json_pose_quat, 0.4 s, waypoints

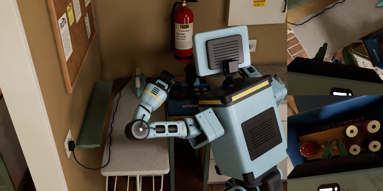R 511 -77 991, 25 -18 -95, -56 -83 1, 21. L 332 337 1164, 41 11 -90, 26 -96 0, 50. Base. Camera -845 1128 2095, 73 -45 -52, -55 -83 -6
{"right": {"position": [0.511, -0.077, 0.991], "rotation": [0.050, 0.944, -0.291, 0.147], "gripper": 0.021}, "left": {"position": [0.332, 0.337, 1.164], "rotation": [0.028, -0.967, -0.130, -0.217], "gripper": 0.050}, "base": [0.000, 0.000, 0.000]}

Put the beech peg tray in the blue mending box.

{"right": {"position": [0.510, -0.077, 0.978], "gripper": 0.000}, "left": {"rotation": [0.028, -0.967, -0.131, -0.217]}}
